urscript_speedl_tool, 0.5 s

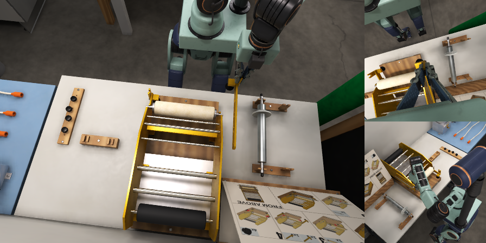R 202 617 369, -1 100 0, 99 1 -11, 5. Base. Camera 871, 1 94 33, 100 -1 0

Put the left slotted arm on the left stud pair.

speedl(in_tool([-0.015, 0.007, 0.212, 0.00, 0.00, 0.00]), a=5)
rq_move(255)
set_base([0.000, 0.000, 0.000])
